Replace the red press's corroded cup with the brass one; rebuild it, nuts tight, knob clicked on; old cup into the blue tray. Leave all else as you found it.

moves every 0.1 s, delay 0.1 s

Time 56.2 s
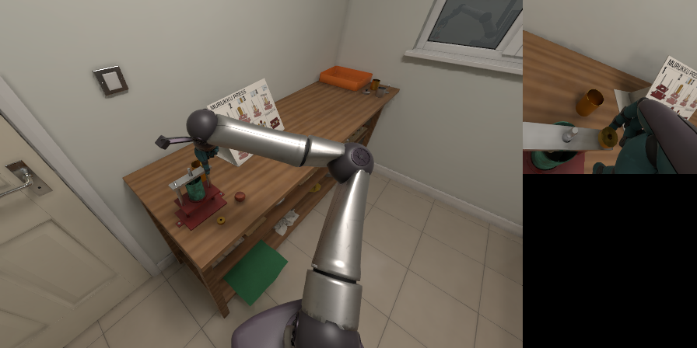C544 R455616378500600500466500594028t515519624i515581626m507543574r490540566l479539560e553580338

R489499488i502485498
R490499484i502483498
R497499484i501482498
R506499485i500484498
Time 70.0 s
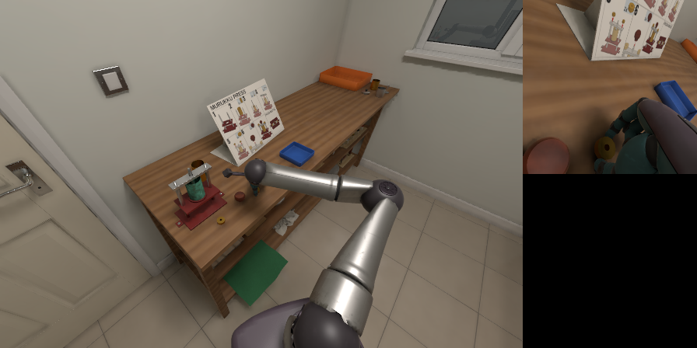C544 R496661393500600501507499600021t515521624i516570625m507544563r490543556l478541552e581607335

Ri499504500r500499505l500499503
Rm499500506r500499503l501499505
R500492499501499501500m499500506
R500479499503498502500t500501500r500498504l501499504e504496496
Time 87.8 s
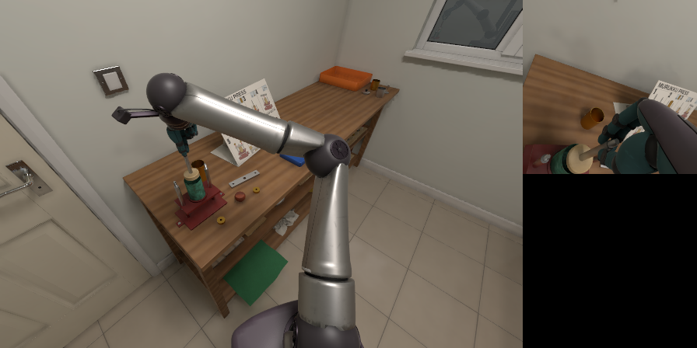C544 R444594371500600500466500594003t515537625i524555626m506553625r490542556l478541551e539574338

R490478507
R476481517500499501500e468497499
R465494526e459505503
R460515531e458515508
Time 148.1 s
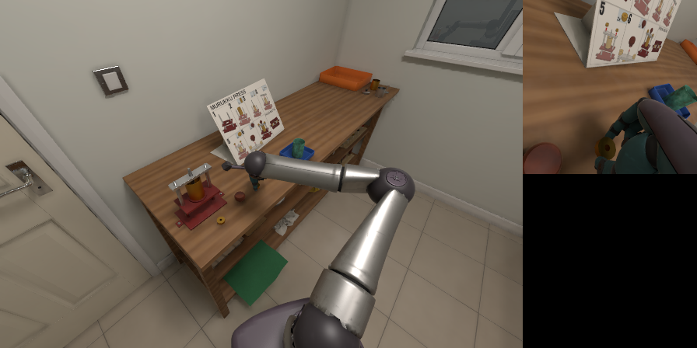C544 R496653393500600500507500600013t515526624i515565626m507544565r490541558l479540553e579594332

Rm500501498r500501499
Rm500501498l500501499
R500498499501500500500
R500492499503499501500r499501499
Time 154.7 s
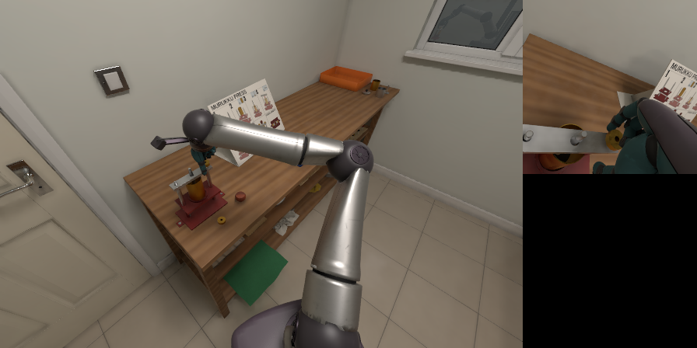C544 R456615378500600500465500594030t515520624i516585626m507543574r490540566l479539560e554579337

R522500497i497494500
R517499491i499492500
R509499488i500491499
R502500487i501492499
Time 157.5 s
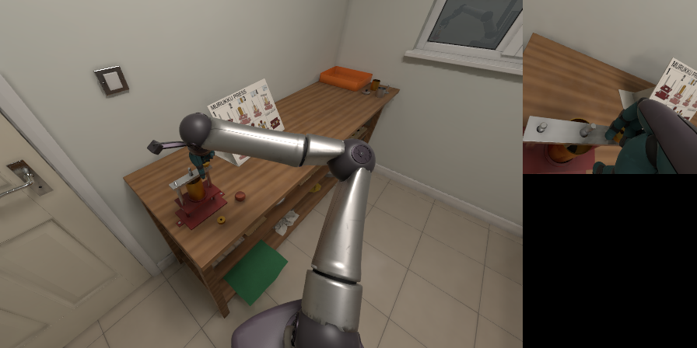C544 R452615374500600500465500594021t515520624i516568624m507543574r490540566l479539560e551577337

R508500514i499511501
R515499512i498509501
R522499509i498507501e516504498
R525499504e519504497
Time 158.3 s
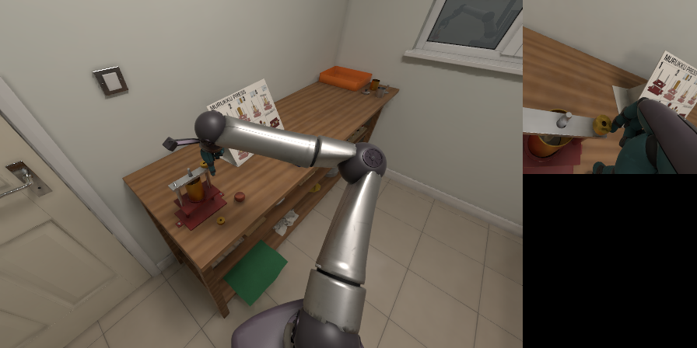C544 R461616376500600500465500594026t515519624i514577625m507543574r490540566l479539560e559578335

R493499487i501494500
R487499488
R481500491e483499505
R477500495e480501507
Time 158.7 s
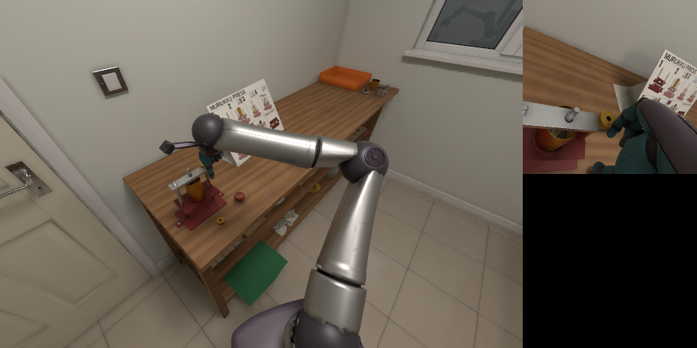C544 R457615372500600500466500594020t515520624i515566624m507543574r490540566l479539560e556577335

R479501502i501505501
R484501507i500509501
R492501511i500511501
R500500514i499512501
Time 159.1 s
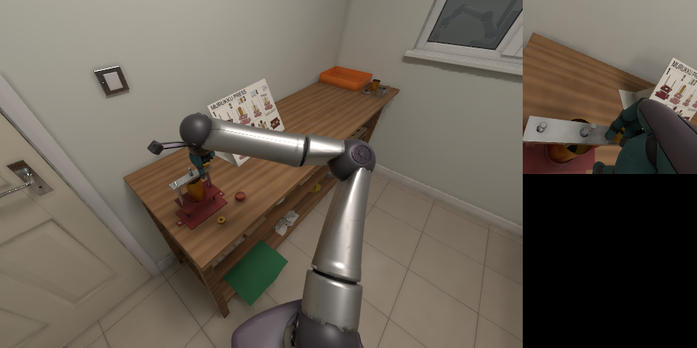C544 R452616374500600500465500594022t515520624i516570625m507543574r490540566l479539560e552577337

R508500514i499511501
R514500512i498508501
R514500509
R511499505
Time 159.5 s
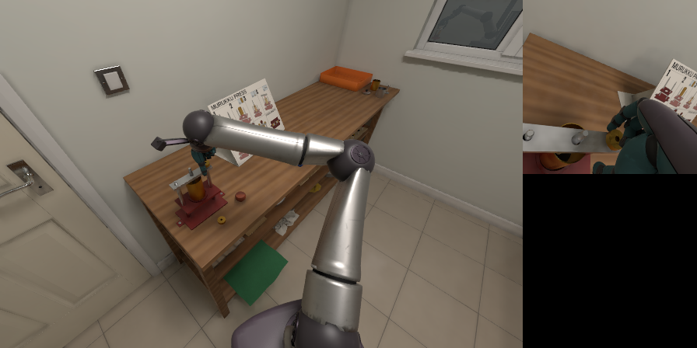C544 R455616378500600500465500594029t515520624i515583626m507543574r490540566l479539560e553577337

Ri498495500
Ri499493499
Ri499491499
Ri500489499
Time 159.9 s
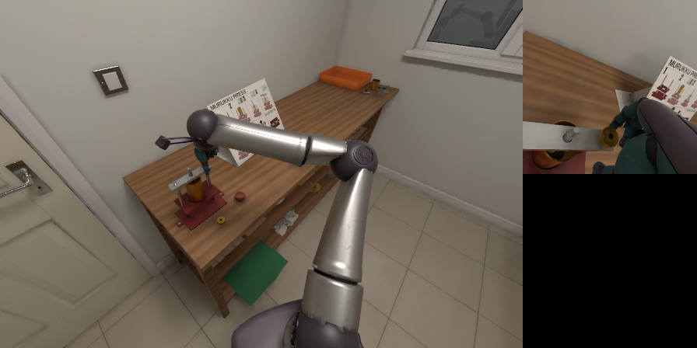C544 R455616378500600500465500594029t515519624i514583626m507543574r490540566l479539560e554577337

Ri500488499
Ri501487499
R505499498i502486499
R511500498i502485499e509504500
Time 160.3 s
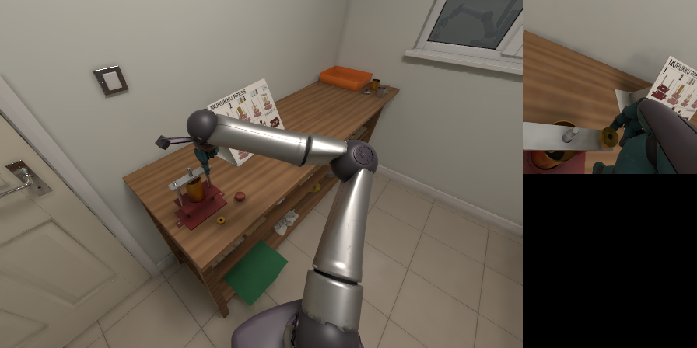C544 R456616378500600500465500594028t515519624i514581626m507543574r490540566l479539560e554577336

R516500496i502484498e514504498
R517500492i502482498e515503497
R513500488i503483498
R506500486i503487498
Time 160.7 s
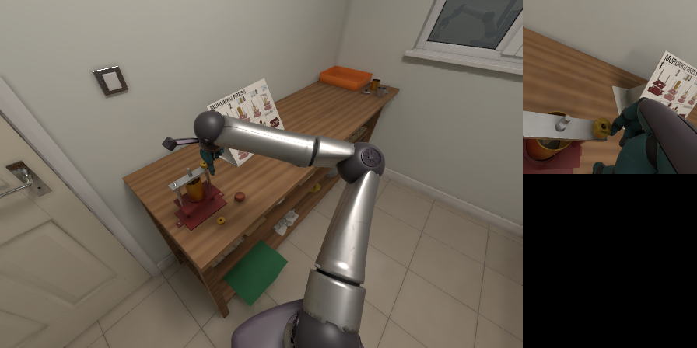C544 R460616376500600500466500594021t515519624i515566624m507543574r490540566l479539560e559578335

R503500487
R506500490i500501500
R509499498i499508502
R508499511i499510502
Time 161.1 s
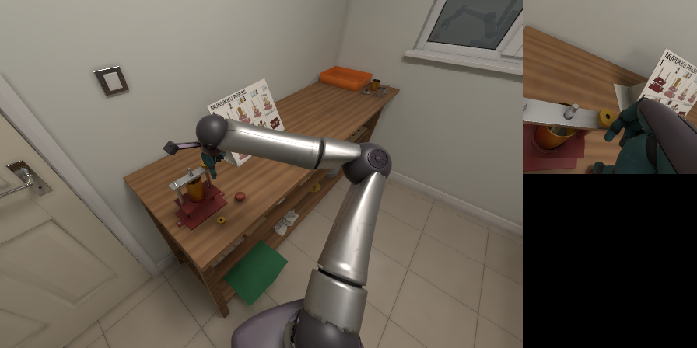C544 R462616374500600500465500594020t515520624i516566624m507543574r490540566l479539560e561578334

R501499521i499508501e496507506
R492500525e486508510
R482500520
R475498511
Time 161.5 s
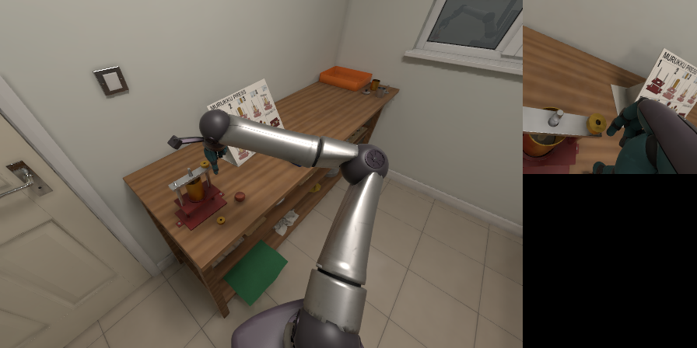C544 R460616381500600500465500594024t515520624i515574625m507543574r490540566l479539560e558580337

R475497503
hold
hold
hold
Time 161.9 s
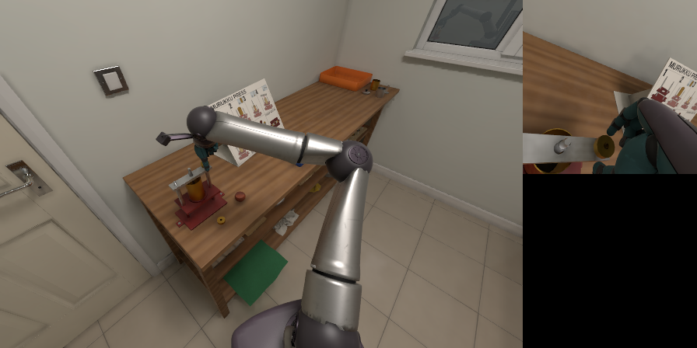C544 R454616382500600500465500594024t515520624i515574625m507543574r490540566l479539560e552579338

hold
R500500499t500505500i500496500
hold
Rt500505500i500496500
R501499499t500504500i500496500
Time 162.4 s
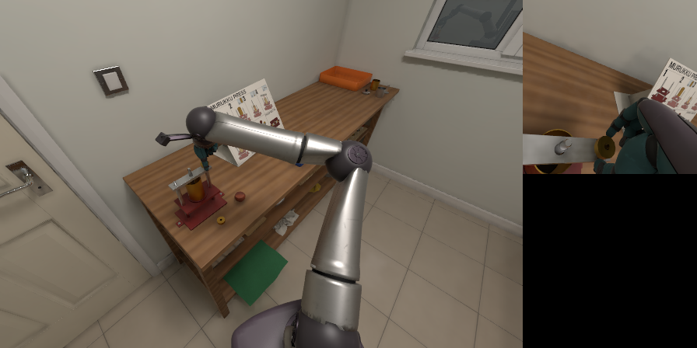C544 R454616382500600500465500594018t515524624i515570625m507543574r490540566l479539560e552579338

Rt500503500i500496500
Rt500499500i500496500
Ri500498500
Rt500505499i500496499l500500499
Rt500511498i501491498m500500497r500500497l500500497
Rt501515496i502487496
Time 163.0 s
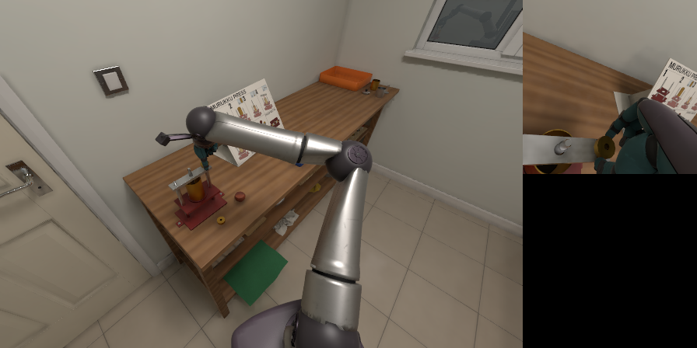C544 R454616382500600500465500594013t515527624i515567625m507543572r490540564l479539558e552579338

Rt501513497i502487496m500500497r500500497l501500497
Rt501513497i502486496m500500497r500500497l501501497
Rm500500497
Rm500500497r500500497l500500498
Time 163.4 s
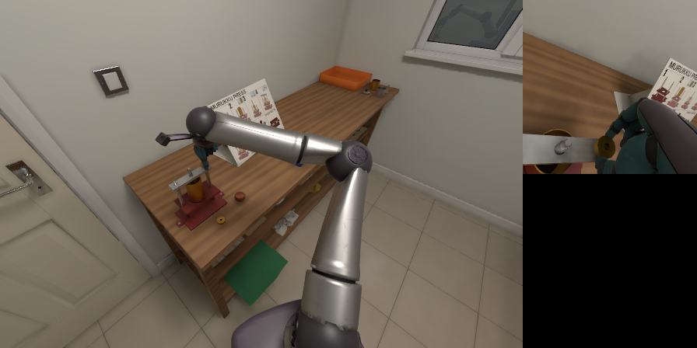C544 R454616382500600500465500594013t515527624i516566625m507543568r490540561l479540555e552579338

Rm500500497r500501497l500500498
hold
Rm500500497r500501498l500501498
hold
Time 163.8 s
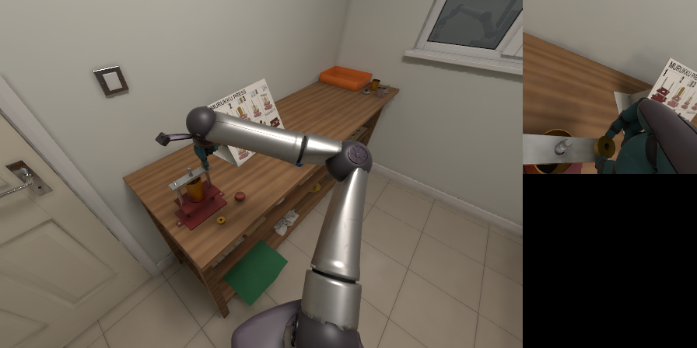C544 R454616382500600500465500594013t515527624i516566625m507544565r490541558l479540552e552579338

hold
Rm500501498r500501499l500501499
hold
hold
Rt502514497m500501500r499501499
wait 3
Rt501509498i501491498m500500501r500500501l500500501
Rt500497500i500503500m500500502r500499502
Rt498495500i501505500m500499503r500499502l500499502
Rt493497500i507503500r500499502l501499502
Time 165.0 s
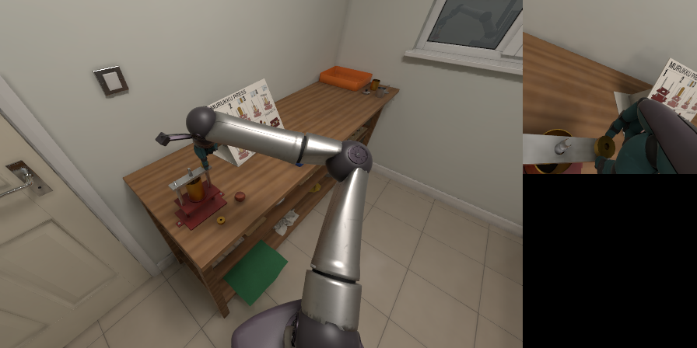C544 R454616382500600500465500594017t515525624i516569625m507545565r490542558l478541552e552579338

Rt487502500i513498500m500500502r500500502
Rt485507500i515493500m500500502r500500502l501500502
Rt489509500i510492500
Rt498510500i502491499r500500501
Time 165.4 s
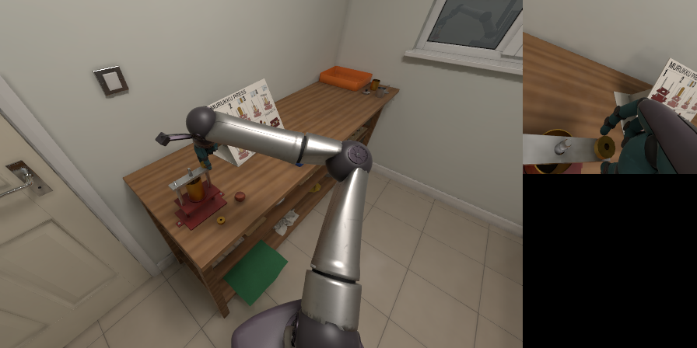C544 R454616382500600500465500594013t500528625i531566625m507544567r490541560l478541555e552579338

Rt507513499i494488497m500500501r500500501l500500501
Rt512514498i491485495
Rt513508499i492488496m500500501
Rt513508499i493489496
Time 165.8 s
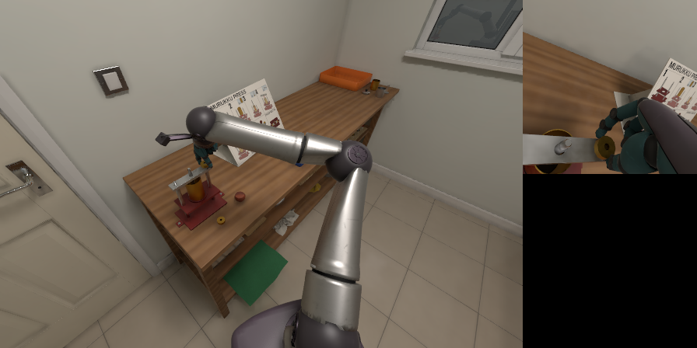C544 R454616382500600500465500594002t500535624i530560625m507544568r490541561l478541556e552579338

Rt513508499m500500501r500500501
Rt513510497i493488495
Rt514511497i493488495
Rt514512496i492487495
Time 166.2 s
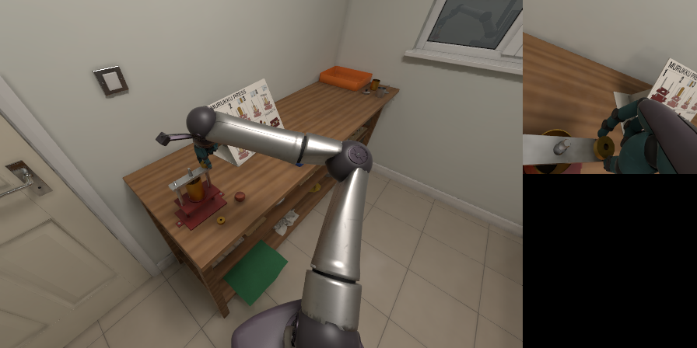C544 R454616382500600500465500594008t505531625i526563626m507544569r490541562l478541556e552579338

Rt514513496
Rt512515495i495485495
Rt511516495
Rt504499500i497501500
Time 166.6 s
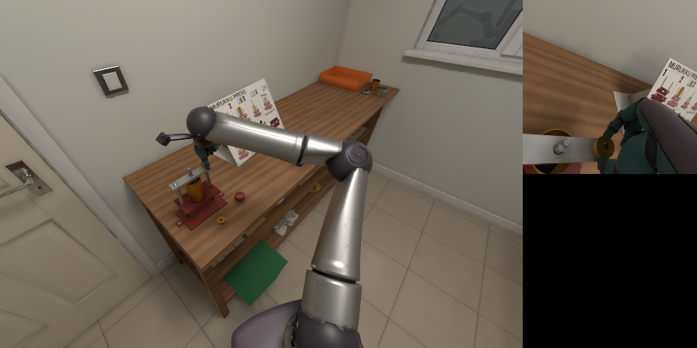C544 R454616382500600500465500594013t513528625i516565625m507544569r490541562l478541556e552579338

Rt503496500i499504500
Rt502496500i500505500
Rt497497499i504503499l501500501
Rt489501500i511500500
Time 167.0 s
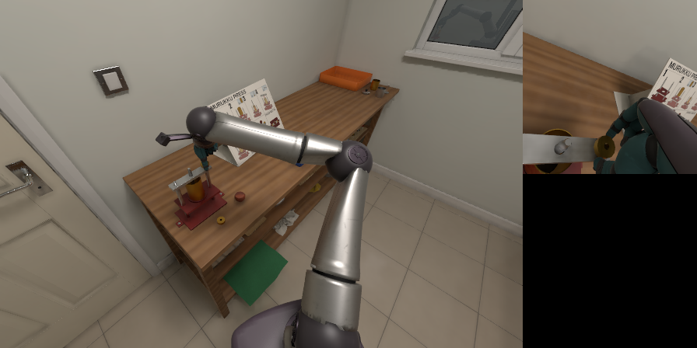C544 R454616382500600500465500594019t516523625i516570625m507544569r490541562l478541556e552579338

Rt483505500i515495500
Rt484508500i514492500
Rt493509499i506491499
Rt504512499i498488498
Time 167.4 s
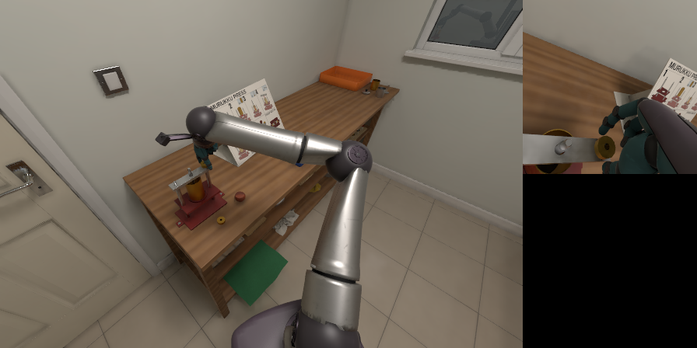C544 R454616382500600500465500594011t498529625i532564625m507544569r490542562l479541557e552579338

Rt511515498i492486496
Rt513510500
Rt513509499i493489496
Ri493489496
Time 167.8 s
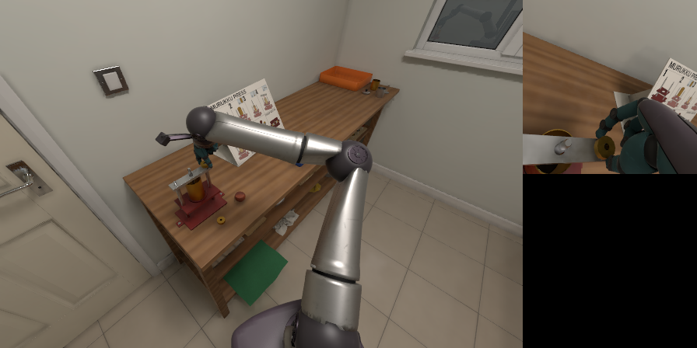C544 R454616382500600500465500594004t502533625i530560625m507544569r490542562l479541557e552579338

Rt513510497i493489495
Rt513511497i492488495
Rt514512496i492488495
Rt514513496i493487495
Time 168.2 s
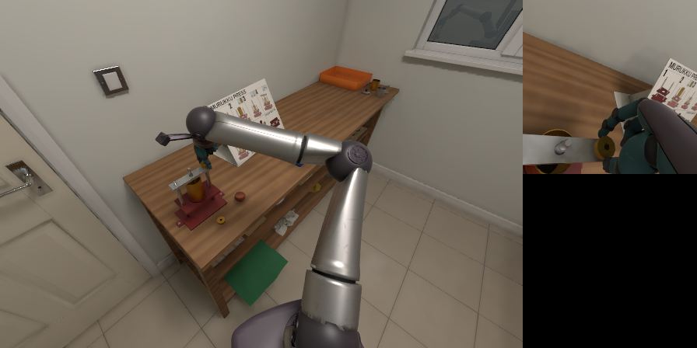C544 R454616382500600500465500594010t507529625i524564625m507544569r490542562l479541557e552579338

Rt513515495i494486495
Rt511516495
Rt504500500i496500500
Rt502498500i498503500
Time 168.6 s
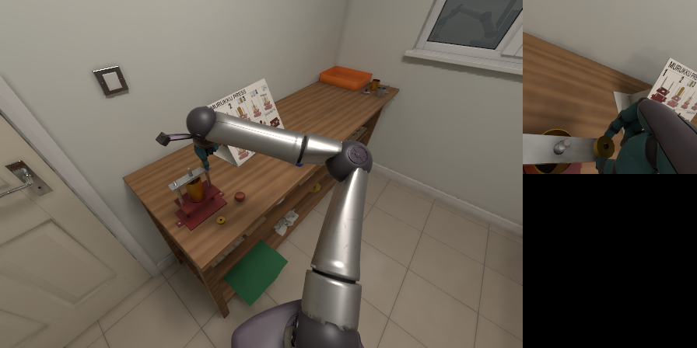C544 R454616382500600500465500594013t516527625i516566625m507544569r490542562l479541557e552579338

Rt501496500i499505500
Rt499497499i501503499
Rt492499500i508501500
Rt485503500i514496500
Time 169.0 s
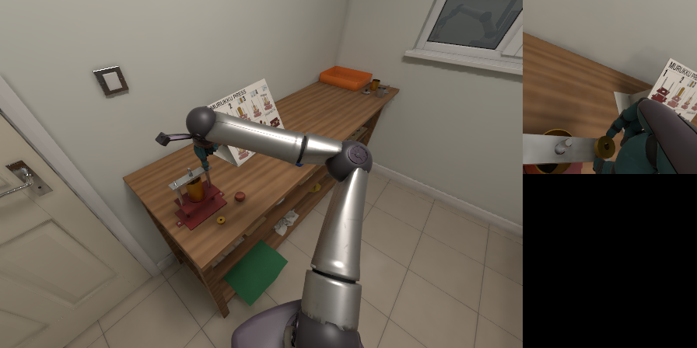C544 R454616382500600500465500594019t515523624i515570625m507544569r490542562l479541557e552579338

Rt483508500i516493500
Rt490509500i510492500
Rt500511499i501490499
Rt509514499i494487497
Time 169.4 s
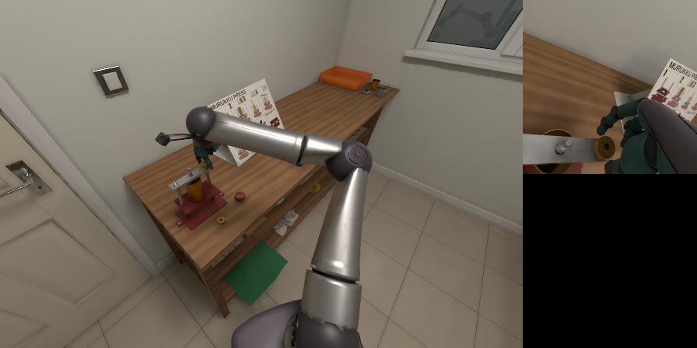C544 R454616382500600500465500594006t499532625i532561625m507544569r490542562l479541557e552579338

Rt512514498i492485496
Rt513509499i493489496
Ri493489496
Rt513509498i492489495
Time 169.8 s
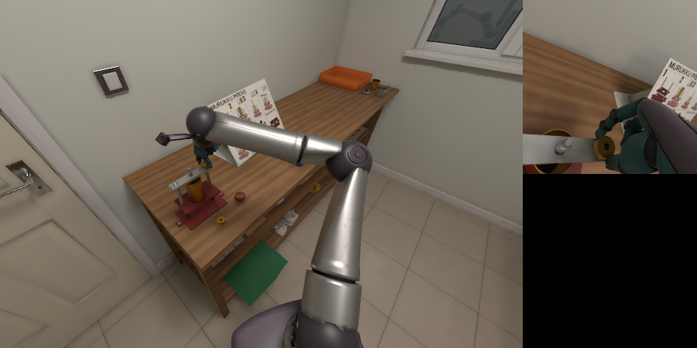C544 R454616382500600500465500594005t502533625i530561625m507544569r490542562l479541557e552579338

Rt513510497i492489495
Rt514511496i492488494
Rt514513496i493487495
Rt513515495i494486495
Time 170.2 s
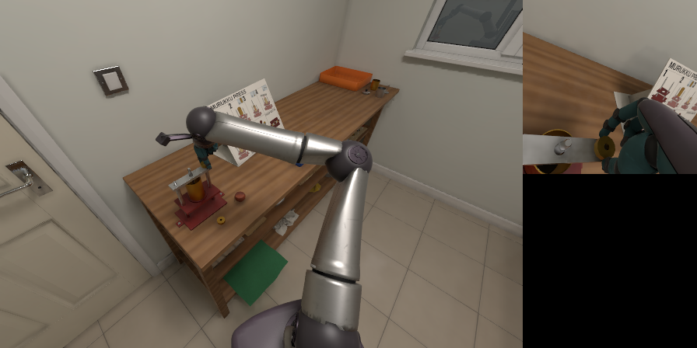C544 R454616382500600500465500594011t507529625i523564625m507544569r490542562l479541557e552579338

Rt512516495i496485495
Ri498485495
Rt503499500i497502500
Rt502496500i498505500
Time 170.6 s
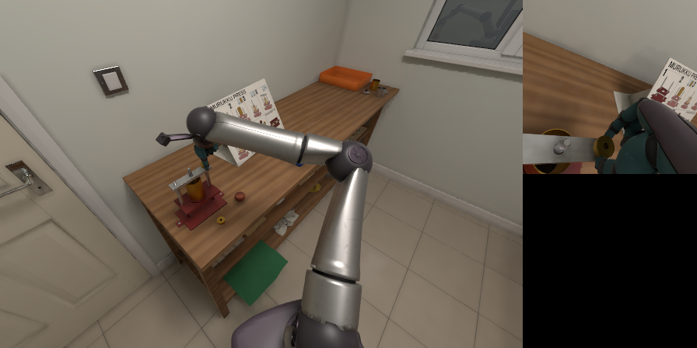C544 R454616382500600500465500594013t516527625i516566625m507544569r490542562l479541557e552579338

Rt500496500
Rt495498500i505502500
Rt487502500i512498500
Rt483506500i516494500
